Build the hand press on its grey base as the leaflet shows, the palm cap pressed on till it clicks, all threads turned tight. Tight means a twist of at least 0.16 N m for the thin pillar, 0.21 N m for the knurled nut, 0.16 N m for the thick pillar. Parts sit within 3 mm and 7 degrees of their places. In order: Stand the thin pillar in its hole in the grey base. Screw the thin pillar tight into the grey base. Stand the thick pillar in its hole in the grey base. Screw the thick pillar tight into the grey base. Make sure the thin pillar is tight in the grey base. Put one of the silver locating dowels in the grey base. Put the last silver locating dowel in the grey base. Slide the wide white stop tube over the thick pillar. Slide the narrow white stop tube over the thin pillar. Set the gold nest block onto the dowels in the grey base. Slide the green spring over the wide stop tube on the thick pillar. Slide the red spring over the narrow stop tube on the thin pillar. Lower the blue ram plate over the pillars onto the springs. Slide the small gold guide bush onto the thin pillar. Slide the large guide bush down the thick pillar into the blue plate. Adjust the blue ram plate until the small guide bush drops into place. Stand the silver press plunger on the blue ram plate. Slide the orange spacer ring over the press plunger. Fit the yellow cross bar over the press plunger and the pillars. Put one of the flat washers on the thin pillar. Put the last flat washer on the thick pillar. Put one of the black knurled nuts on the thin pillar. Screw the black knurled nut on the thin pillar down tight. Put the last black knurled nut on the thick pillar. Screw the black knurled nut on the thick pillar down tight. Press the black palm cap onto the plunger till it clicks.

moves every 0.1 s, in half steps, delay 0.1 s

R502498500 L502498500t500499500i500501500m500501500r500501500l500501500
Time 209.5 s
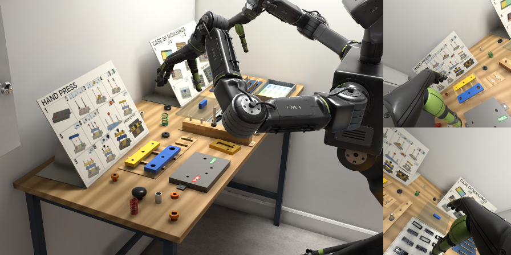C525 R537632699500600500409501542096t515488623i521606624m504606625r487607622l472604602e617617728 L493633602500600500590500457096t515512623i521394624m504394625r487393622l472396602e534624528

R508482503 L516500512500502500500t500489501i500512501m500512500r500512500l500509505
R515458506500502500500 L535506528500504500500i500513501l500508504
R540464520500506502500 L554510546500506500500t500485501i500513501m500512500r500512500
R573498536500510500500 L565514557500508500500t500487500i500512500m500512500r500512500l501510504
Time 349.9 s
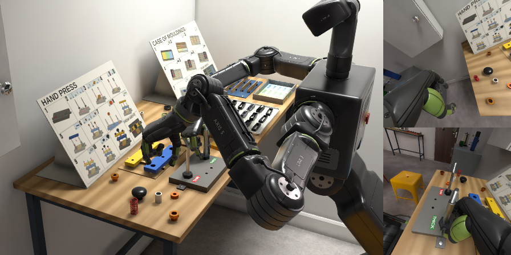C525 R513697611532591473435501424011t514529624i516566625m506544567r490540559l479539554e572638688 L483649514500600501600500490026t515482624i515425625m506457574r490460566l478461560e543635453

R505498502499528503500
R505498502500528500500
R504498500500530500500t504522493m500501498r499501499l500501499
R505498502500536500500e510454506
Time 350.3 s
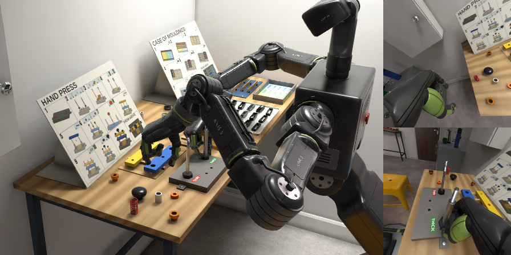C525 R513697611526591467420500439011t515529624i516566625m506544564r490541557l479540552e576634691 L483649514500600501600500490026t515482624i515425625m506457574r490460566l478461560e543635453

R505498502500542500500
R505498502498536501500r500502499l500501499
R504496500498524501500
R504498498500516500500e499490498
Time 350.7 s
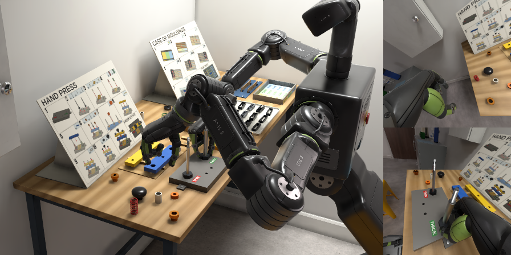C525 R514698612516591461407500462012t515528624i516566625m506545563r490543556l478542551e577624691 L483649514500600501600500490026t515482624i515425625m506457574r490460566l478461560e543635453

R504498498500512500500
R504498500500512500500
R504498498500512500500
R504498498500512500500
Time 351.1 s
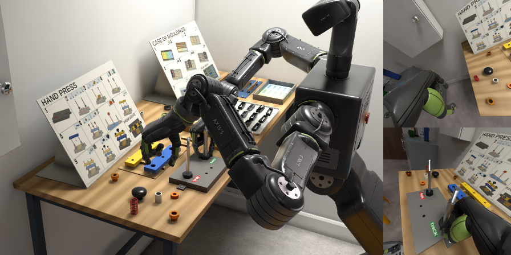C525 R514698612512591460404500471012t515528624i516566625m506545563r490543556l478542551e578624692 L483649514500600501600500490026t515482624i515425625m506457574r490460566l478461560e543635453

R504498500500512500500
R506500499500520500500
R508500498500542500500e519574513 Le502500499
R511502499500564500500
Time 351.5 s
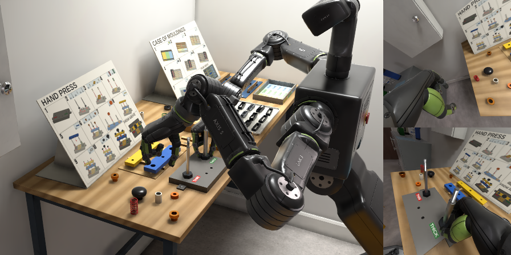C525 R514698611507591459401500484011t514529624i516566625m506545563r490543556l478542551e580632694 L483649514500600501600500490026t515482624i515425625m506457574r490460566l478461560e543635453

R511502499500584500500
R510500498500592500500
R507498497499566503500e460542466
hold
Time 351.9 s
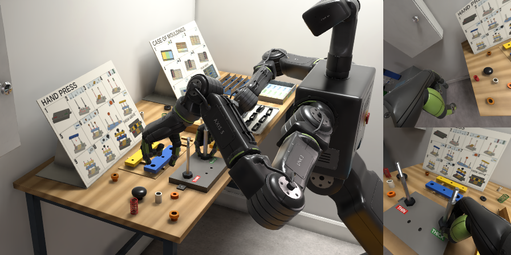C525 R515697611483591461409500541011t515529624i516566626m506545563r490543556l478542551e576646690 L483649514500600501600500490026t515482624i515425625m506457574r490460566l478461560e543635453

Rt506521493
hold
Rt504517495i502481494
R500494500501492497500t501507498i501493498
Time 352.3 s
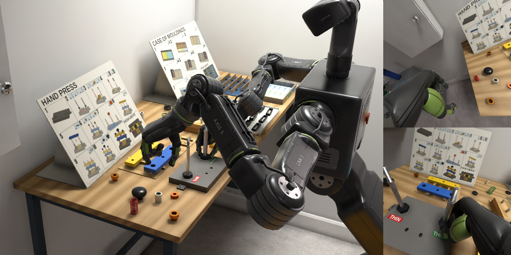C525 R515697611480590462411499546011t516529624i516566626m506545563r490543556l478542551e576646690 L483649514500600501600500490026t515482624i515425625m506457574r490460566l478461560e543635453

R498490501501478497500t499499500i500501500
R496488502501450497500t499497500i501503500
R497486504501424497500t500495500i501505500e533442527
R495488504499420498500t500492500i500507500m500499505r500499502l500499501e520430519
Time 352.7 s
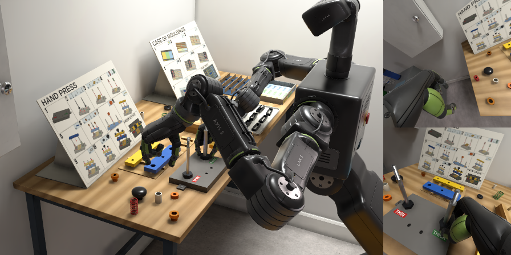C525 R514696611492591459402501521015t515527624i516569626m506545563r490543556l478542551e580639694 L483649514500600501600500490026t515482624i515425625m506457574r490460566l478461560e543635453

R494490505498428501500t500494500m500498507r500498506l501498505
R495494503498440501500t500497500i499502500m500498508r500498504l500498504
R495496503498450501500m500500506r500498507l501498506
R495498503500454500500m500501504
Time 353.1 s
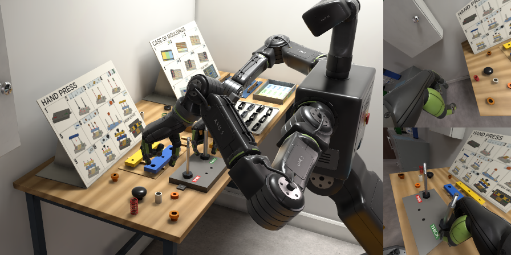C525 R514695611513591460404501471023t515520624i515574626m506543570r490541560l478540555e579628693 L483649514500600501600500490026t515482624i515425625m506457574r490460566l478461560e543635453

R495498503500452500500i500499500m500501503r500499505l501500504
R497500499500442500500r500500502l500500502
R498498496498432501500
R499498494498418501500
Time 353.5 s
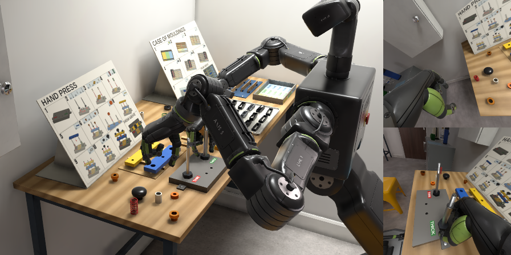C525 R513695611527591468422501437023t515520624i515573626m506544574r490540566l479539559e574637690 L483649514500600501600500490026t515482624i515425625m506457574r490460566l478461560e543635453

R499498494500404500500e423536432
R498498492500396500500
R500496491499394498500
R503500492499392498500e416500380
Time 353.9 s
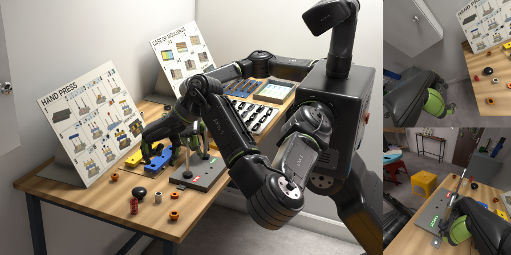C525 R513695611542591492481500402023t515520624i515573626m506544574r490540566l478539559e557643672 L483649514500600501600500490026t515482624i515425625m506457574r490460566l478461560e543635453

R506498493500392500500
R506498493503392501500
R508500494503394501500e454486380
R509506496503394501500e467482394
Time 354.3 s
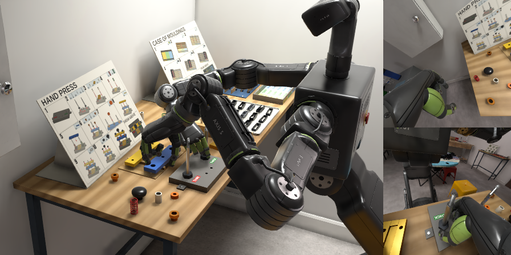C525 R513695609536591523556499417023t515520624i515573626m506544574r490540566l478539559e544641647 L483649514500600501600500490026t515482624i515425625m506457574r490460566l478461560e543635453

R508514498503394501500e480476412
R507514501503424501500e489476443
R504506503503466501500
hold
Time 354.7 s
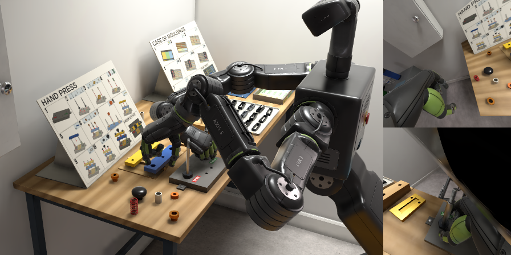C525 R514697609515590540594499466023t515520624i515573626m506544574r490540566l478539559e541637635 L483649514500600501600500490026t515482624i515425625m506457574r490460566l478461560e543635453

hold
hold
R503498501
Rt501502500i500497500
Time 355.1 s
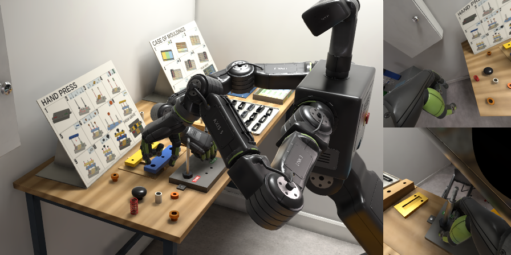C525 R514698610515590540594499467023t515520624i515573626m506544574r490540566l478539559e541637635 L483649514500600501600500490026t515482624i515425625m506457574r490460566l478461560e543635453

Rt501504500i500494500
R505496502499502503500t500504500
R505496502499504503500t500504500i500494500e499506507
R503496501500506500500t500503500i500494500
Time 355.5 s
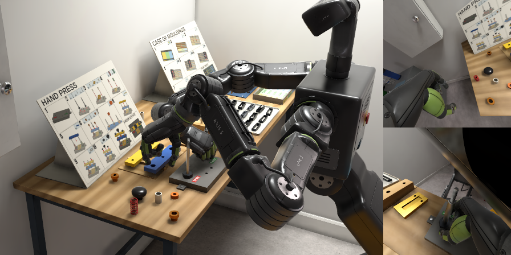C525 R514697610514591540594500465016t515524624i515568626m506544574r490540566l478539559e541637637 L483649514500600501600500490026t515482624i515425625m506457574r490460566l478461560e543635453

R501498502500512500500t500503500i500494499
R501498502500520500500t500504500i500499499
R498498505500550500500
R494498507499586503500t501504499i501492498
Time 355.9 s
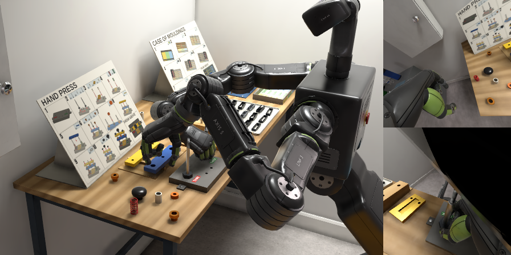C525 R514697610522590536585500448014t514526624i515567625m506544574r490540566l478539559e542639639 L483649514500600501600500490026t515482624i515425625m506457574r490460566l478461560e543635453

R495500509499608503500t502513497i502483496m500500497r500501498l501501498
R498498510498612501500t503520494i504474492r500500497e539510614
R499498512498614501500t503521493i504475491m500500497l501501497e559504629
R500498513498614501500m500500497r500500497e573500631
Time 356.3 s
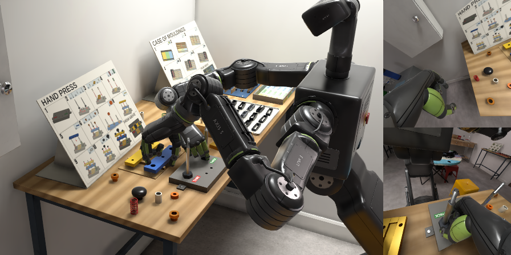C525 R513697610541591510521501402011t515528624i516565626m507544571r490540563l479540557e550641662 L483649514500600501600500490026t515482624i515425625m506457574r490460566l478461560e543635453

R503498512498594501500t503521493m500500497r500500497l500500498e570498606
R504498509498562501500m500500497r500500497l500500498e552494568
R504498505498544501500m500500497r500500497l500500498
R504498505500538500500
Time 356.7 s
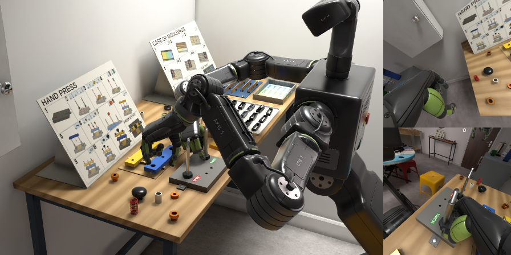C525 R513697611540591487469500405011t514528624i517565626m507544567r490540560l479540554e562641679 L483649514500600501600500490026t515482624i515425625m506457574r490460566l478461560e543635453

R504498505500538500500m500500497r500501497l500501498
R507498506500538500500
R507498506501552502500t504521493m500500497l500501498
R508500507501572502500e549456543
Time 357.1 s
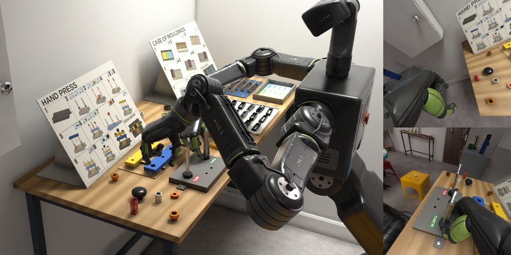C525 R513697611534591476441501420011t515528624i517565626m507544564r490541557l478541552e570639687 L483649514500600501600500490026t515482624i515425625m506457574r490460566l478461560e543635453

R508498507499576503500m500501498r499501499l500501498
R509498505498562501500
R508498503500548500500
R505498502500540500500r500501499
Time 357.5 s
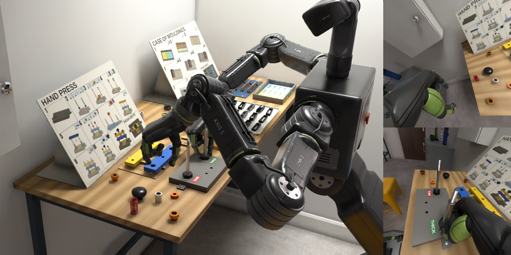C525 R513698612519591463411500455012t516528624i517565626m507545562r490542556l478542551e576625691 L483649514500600501600500490026t515482624i515425625m506457574r490460566l478461560e543635453

R509498500500534500500e498454492
R509498500500532500500e511506508
R511500499499538498500e525562524
R512500501500554500500
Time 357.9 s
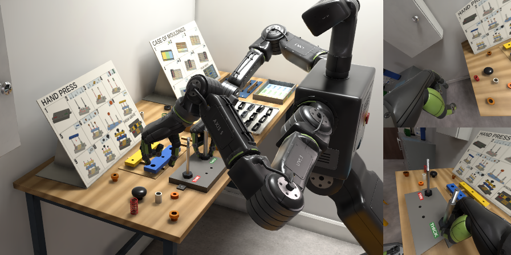C525 R514698611509591459402500480012t515528624i516565626m507545562r490543556l478542550e578625693 L483649514500600501600500490026t515482624i515425625m506457574r490460566l478461560e543635453

R512500501500564500500
R509500500500558500500
R509500500500544500500
R506500499500536500500
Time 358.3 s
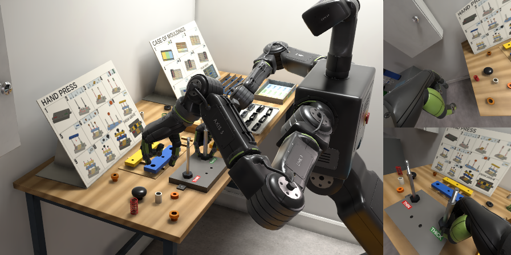C525 R514697612492591459402500519011t515528624i516565626m507545562r490543556l478542550e580638693 L483649514500600501600500490026t515482624i515425625m506457574r490460566l478461560e543635453

R506500499500534500500
R506500499500534500500
R506500499500532500500t504521493e473512480
R506498499500520500500
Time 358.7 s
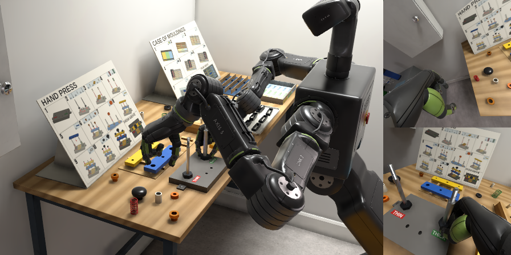C525 R514698611481590461410499543012t516528624i516565626m507545562r490543556l478542550e576643690 L483649514500600501600500490026t515482624i515425625m506457574r490460566l478461560e543635453

R504498500
hold
hold
R502494499501490497500t502511498i501487497
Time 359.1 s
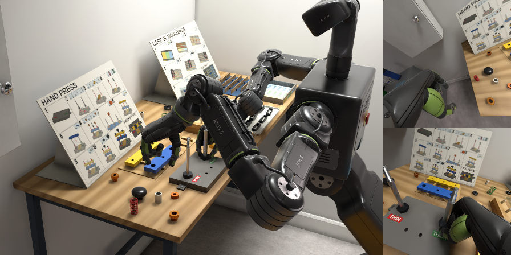C525 R514698611480590462411499545012t516528624i516565626m507545562r490543556l478542550e575643690 L483649514500600501600500490026t515482624i515425625m506457574r490460566l478461560e543635453

R500488500501474497500t499500500i500499500
R500486500501446497500t500498500i500502500
R497484499499422498500t500496500i501504500
R496488502497420499500t500492500i501506499m500499503r500499502l500499501e518430514 Le500498500
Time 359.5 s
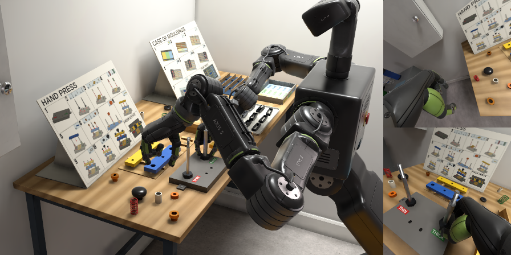C525 R515696611497591459401501511015t516526624i516569626m507545562r490543556l478542550e580636694 L483649514500600501600500490026t515482624i515425625m506457574r490460566l478461560e543635453

R495492503498432501500t500494500i500506499m500499506r500498506l501498505e496424497
R495494503498444501500i499504499m500500507r500499505l500498504e485432487
R495496503498454501500t499499500i498501500m500500506r500499503l501498506
R495496503501458502500m500500506r500500502e491512495
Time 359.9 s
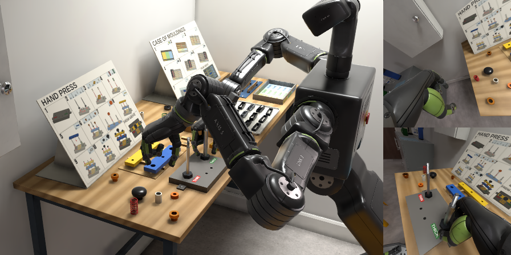C525 R514695611515591460405501468023t516521624i516574625m507544570r490541561l478540555e578623692 L483650514500600501600500490026t515482624i515425625m506457574r490460566l478461560e543635453

R496498502500456500500r500500502l501500504
R500500500499446498500r500500502l500500502e489574496
R498498496500430500500r500500502l500500502
R497498495500416500500r500500502
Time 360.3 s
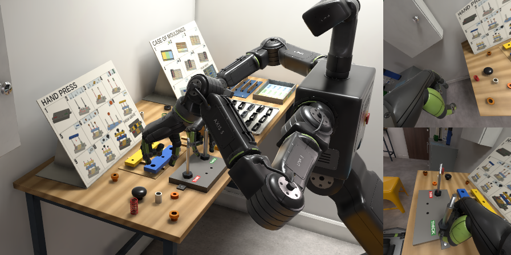C525 R513695611529591470425502433023t515520624i515574625m507544574r490541563l479539559e574636690 L483649514500600500600500490026t515482624i515425625m506457574r490460566l478461560e543635453

R497498493498404501500r500500502
R498498492498396501500r500500502
R502498490500392500500
R503498492500392500500e416496383
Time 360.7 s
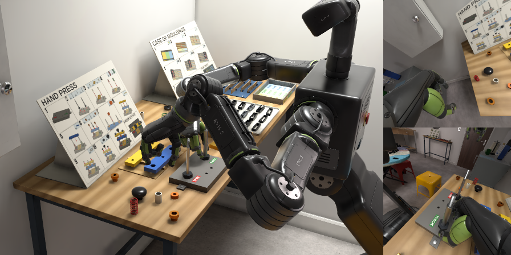C525 R513695610542590496490500401023t515520624i515574625m507544574r490541566l479539560e557644673 L483649514500600501600500490026t515482624i515425625m506457574r490460566l478461560e543635453

R506498493500394500500
R506498493503394501500
R506500495503392501500e452486377
R507502497503392501500e466480392
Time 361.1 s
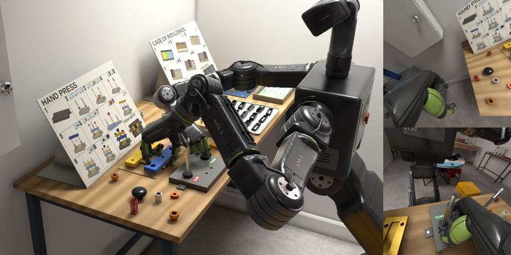C525 R513695609533591525563498422023t515520624i515574625m507544574r490541566l479539560e544642648 L483649514500600501600500490026t515482624i515425625m506457574r490460566l478461560e543635453

R510512498503392501500e477468409
R509516500503412501500e485474436
R504508505503454501500e494484469
R503502505
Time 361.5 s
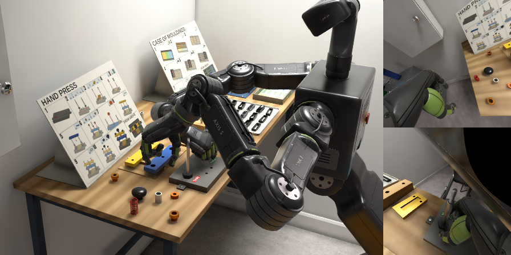C525 R514698609513591540596499471023t515520624i515574625m507544574r490541566l479539560e541637635 L483649514500600501600500490026t515482624i515425625m506457574r490460566l478461560e543635453

hold
hold
hold
hold
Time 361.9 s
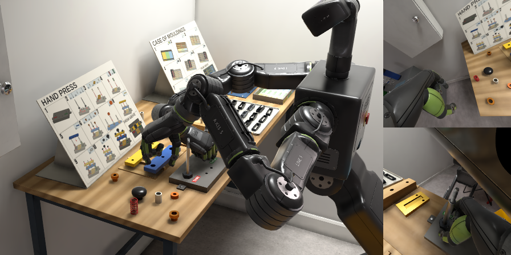C525 R514698610513591540596499471023t515520624i515574625m507544574r490541566l479539560e541637635 L483649514500600501600500490026t515482624i515425625m506457574r490460566l478461560e543635453

R503496501501500502500t500504500i500495500
R503496501502502504500
R503496501501504502500t500504500i500495500
R501498502500506500500t500503500i500495500
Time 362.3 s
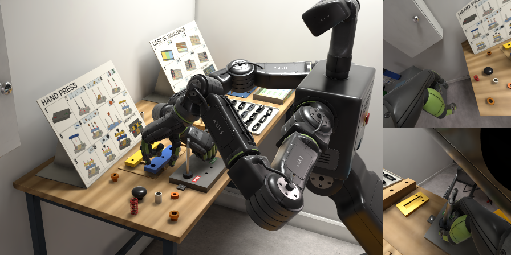C525 R514697609512590541595501470017t515524624i515569625m507544574r490541566l479539560e541636636 L483649514500600501600500490026t515482624i515425625m506457574r490460566l478461560e543635453

R501498502500512500500t500503500i500495500e500510500
R501498502500522500500t500503500i500497500
R499498503499546503500t500503501i500500499e506526526
R497500504499572503500t500504500
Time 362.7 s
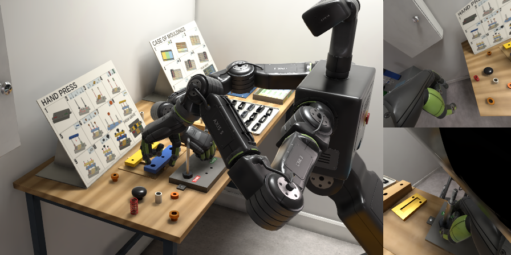C525 R514697609520591538588501452014t515526624i515568626m507544574r490541566l479539560e542639639 L483649514500600501600500490026t515482624i515425625m506457574r490460566l478461560e543635453

R497500508498584501500t501506499i502490498r500500499l500500499
R497498508498584501500t502515495i503481495m500500497r500500497l501500497
R499498507500578500500t503521493i504474492e529504579
R502498508500572500500t503521493m500500497r500500497
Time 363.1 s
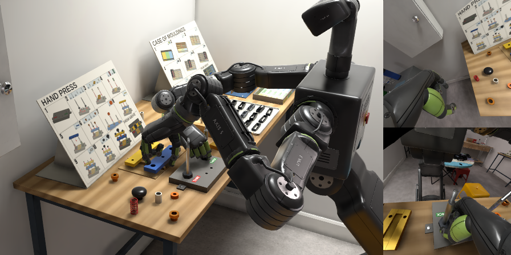C525 R513697610537591520545501411012t514528624i516566625m507544571r490541564l479539557e547643654 L483649514500600501600500490026t515482624i515425625m506457574r490460566l478461560e543635453

R502498508498566501500m500500497r500500497l501500497
R502498508498562501500t504521493m500500497
R503498507499560503500m500500497r500500497
R503498507499560503500m500500497r500500497l500500498e545496567
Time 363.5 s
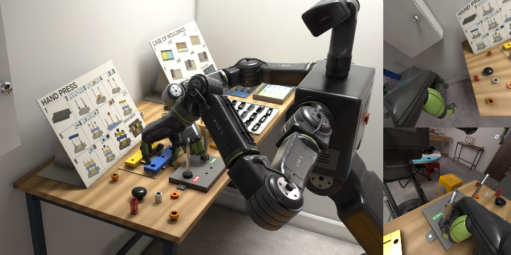C525 R513697610542591501500501400012t514528624i517566626m507544568r490540560l479539555e555644670 L483649514500600501600500490026t515482624i515425625m506457574r490460566l478461560e543635453

R505498506498560501500e548492564
R505498506500556500500t504521493m500500497r500501497l500501498
R504498505500534500500
R505496502498512501500
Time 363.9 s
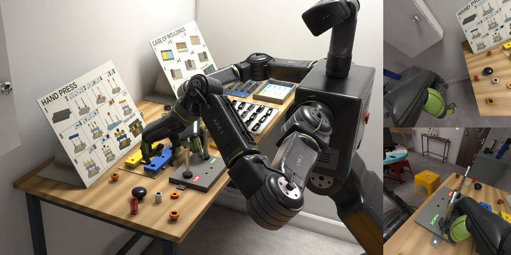C525 R513697611539591485464501407011t514528624i516566626m507544565r490541557l479540552e564643680 L483649514500600501600500490026t515482624i515425625m506457574r490460566l478461560e543635453

Rm500501498r499501499l500501499
hold
Rt504516495i502482494
Rt501506499i500494499m500499501r501500500
Rt500499500i500501500l500499501
Rt500497500i500503500
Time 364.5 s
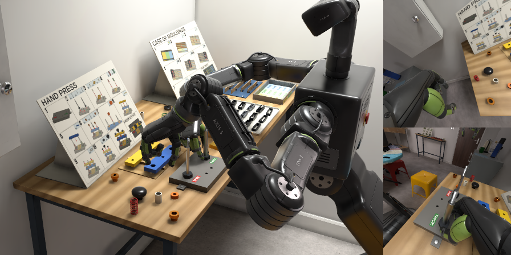C525 R513697611539591484463500407013t514527624i516567626m507544564r491542557l479541552e565643681 L483649514500600501600500490026t515482624i515425625m506457574r490460566l478461560e543635453

Rt501495500i501505500
Rt501493500i500506500m500499505r499500503l500500502
Rt501495500m500500506r499499504l501499505
Ri499502499m500500506r499499507
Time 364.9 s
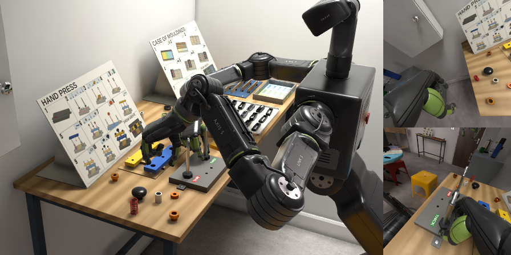C525 R513697611539591484463500407022t515521624i516573626m507543568r490541559l478540554e565643681 L483649514500600501600500490026t515482624i515425625m506457574r490460566l478461560e543635453

Rm499500506l500500502
Rr500500504l500500502
Ri499500500l500500502
Rr500500502
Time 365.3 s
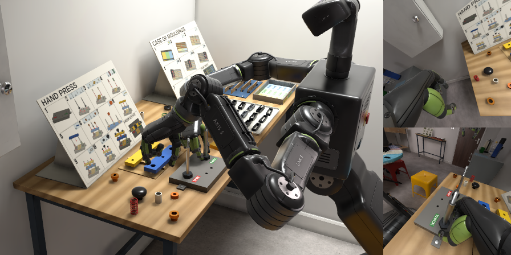C525 R513697611539591484463500407023t515520624i515574625m506543574r490541565l478539559e564643681 L483649514500600501600500490026t515482624i515425625m506457574r490460566l478461560e543635453

Rl500500502
R503498501500496500500
R504498498502492499500
hold
R501498502501498502500
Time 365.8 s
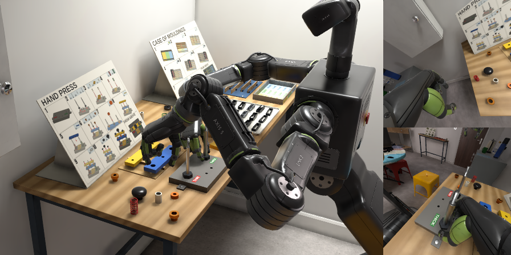C525 R513697610540591486467501406023t515520624i515574625m506543574r490540566l478539560e563643680 L483649514500600501600500490026t515482624i515425625m506457574r490460566l478461560e543635453

hold
hold
hold
hold
R502500499499472498500
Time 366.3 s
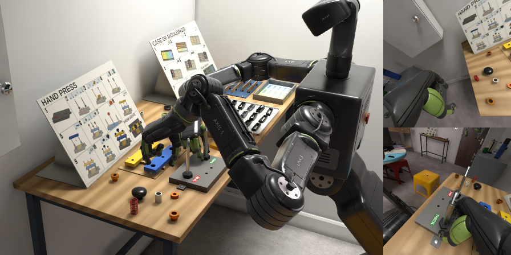C525 R513697611539591487467501406023t515520624i515574625m506543574r490540566l478539560e563643680 L483649514500600501600500490026t515482624i515425625m506457574r490460566l478461560e543635453

R501500497499450498500
R499498494497462499500
hold
R504498503
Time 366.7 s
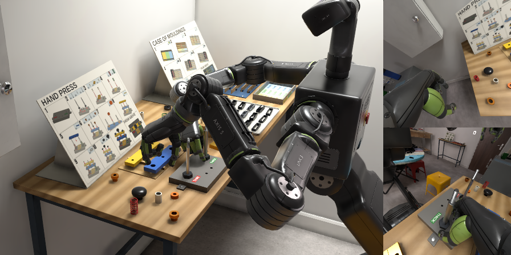C525 R513697610542590495490500400023t515520624i515574625m506543574r490540566l478539560e557645673 L483650514500600501600500490026t515482624i515425625m506457574r490460566l478461560e543635453

hold
hold
hold
Rt500504500i500496500
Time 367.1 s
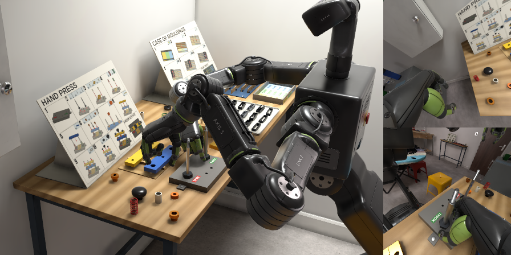C525 R513697611542591495490499400023t515520624i515574625m506543574r490540566l478539560e558645673 L483649514500600501600500490026t515482624i515425625m506457574r490460566l478461560e543635453

hold
Rt500504500i500496500
Rt500504500i500496500
Ri500496500
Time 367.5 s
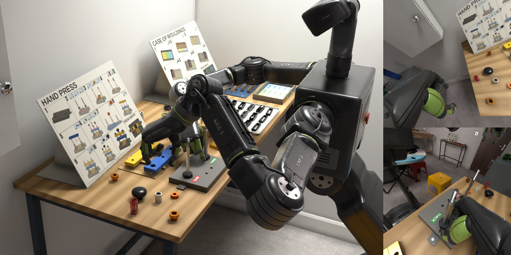C525 R513697610542590495490500400018t515524624i515570625m506543574r490540566l478539560e558645673 L483649514500600501600500490026t515482624i515425625m506457574r490460566l478461560e543635453

Rt500503500i500495500
Rt500503500i500495500
Rt500504500i500498500
Rt500506499i501492498l501500499
Rt502522493i504477492m500500498r500500497l501500498
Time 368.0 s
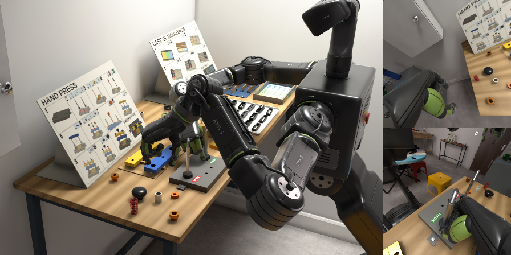C525 R513697611542590495490500400012t515527624i515567626m506543574r490540566l478539560e558645673 L483649514500600501600500490026t515482624i515425625m506457574r490460566l478461560e543635453

Rt504535484i506465483m500500497l501500497
Rt504538482i506462480r500500497
R503498501500508500500t504538482i506461480m500500497r500500497l501500497
R501498502503526501500t505538482m500500497r500500497e518492525
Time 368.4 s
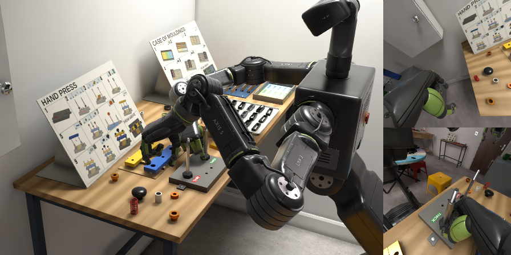C525 R513697611542590495488500401010t515529624i516565625m506543570r490540563l479539556e558645673 L483649514500600501600500490026t515482624i515425625m506457574r490460566l478461560e543635453

R502498504501538502500m500500497l501501498
R502498504500542500500i507462480m500500497r500500497l500500498
R502500504500542500500
R502500504500542500500m500500497r500501497l500500498e538488537
